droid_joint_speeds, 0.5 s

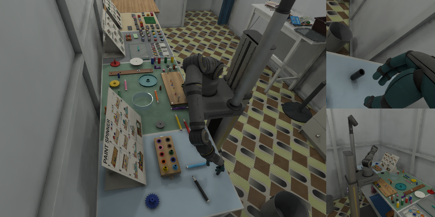R joints -34 55 42 84 6 44 -86, 188 476 89, 0 0 -100, -78 63 0, 28, tips 12 19 105, 21 59 105, 6 60 105. Torso joints 573. Base. Camera 519 758 858, -16 -65 -74, -98 19 5

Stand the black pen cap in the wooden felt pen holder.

[-0.11, -0.01, 0.01, 0.03, -0.02, -0.06, 0.06, 0.65, 0.000, 0.000, 0.000, 0.000, 0.000, 0.000, 0.000, 0.000, 0.000, 0.000, 0.000, 0.000, 0.000]
